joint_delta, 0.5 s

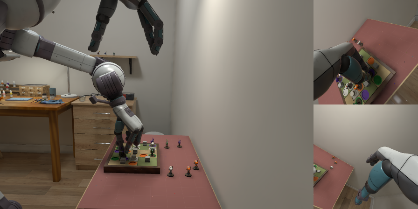R joints 83 43 -27 123 54 -114 45, 653 -234 1214, 0 0 -100, 100 0 0, 119, tips 21 -14 152, 30 130 154, 6 130 155. L joints 92 39 -88 116 45 -76 60, 623 33 849, -16 12 -98, -93 33 19, 0, tips 21 -40 154, 25 -65 155, 9 -55 87. Torso joints 473. Base. Camera 726 -764 1181, 1 98 -19, 100 -1 3

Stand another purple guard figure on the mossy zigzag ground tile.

L500497493491496515504500t501494499i500499500m500500501 B500500500
